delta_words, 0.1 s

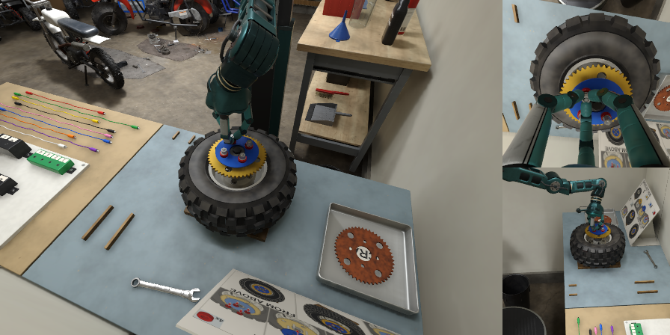R -45 396 434, 0 100 1, 74 0 -67, 8, tips 0 -13 152, 10 6 152, -10 6 152. Base. Camera 615, 1 77 64, 100 -1 0

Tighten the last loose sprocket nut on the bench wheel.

R up 1 ccw 2 close 8t500503499i495498498m505498498 B500500500
